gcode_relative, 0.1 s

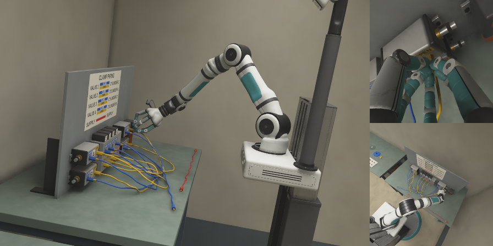R 696 -257 143, 76 16 -63, -63 -4 -77, 15, tips 0 -18 144, 9 -4 147, 8 11 145, -12 10 145, -6 -2 145. Base. Camera 286 1620 565, 9 -98 -19, -98 -12 15

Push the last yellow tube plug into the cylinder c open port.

G91 G1 X0.4 Y-0.2 Z-0.5 A0.0 B0.2 C0.0 S40.0
M100 (ring) -0.7 2.5 0.0
M100 (little) 0.0 0.0 -1.2
